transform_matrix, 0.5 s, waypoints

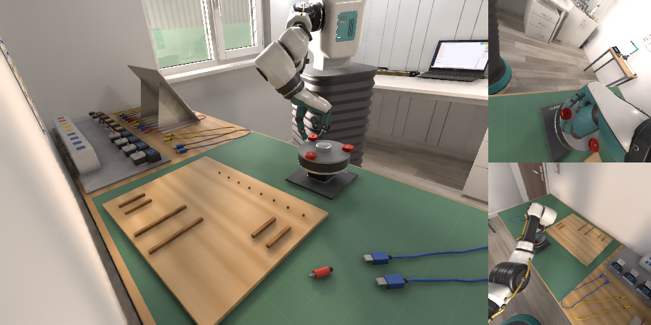R 582 -369 109, 0 0 -100, 21 98 0, 17, tips 15 24 124, 15 70 125, 6 43 74, -10 40 66, -21 39 60. Base. Camera 1175 -650 387, -87 12 -48, 19 98 -9
matrix: -0.978 0.207 0.000 0.582 0.207 0.978 0.001 -0.369 0.001 0.001 -1.000 0.109; gripper: 0.017; thumb: 0.015 0.024 0.124; index: 0.015 0.070 0.125; middle: 0.006 0.043 0.074; ring: -0.010 0.040 0.066; little: -0.021 0.039 0.060
base: 0.000 0.000 0.000

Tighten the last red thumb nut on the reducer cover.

matrix: -0.958 0.287 -0.002 0.583 0.287 0.958 0.002 -0.369 0.002 0.002 -1.000 0.109; gripper: 0.010; thumb: 0.015 0.028 0.124; index: 0.015 0.065 0.125; middle: 0.006 0.044 0.074; little: -0.022 0.039 0.060
